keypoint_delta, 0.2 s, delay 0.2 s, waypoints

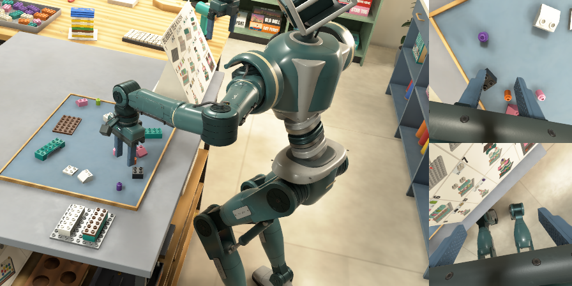R 119 729 1771, 0 100 0, 67 0 74, 110. L -140 902 1192, 0 100 -1, -71 1 70, 45. Base. Camera 979, 7 57 82, 99 -13 0

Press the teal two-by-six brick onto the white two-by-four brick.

R500501500 L521508611515500513484500490 B500500500
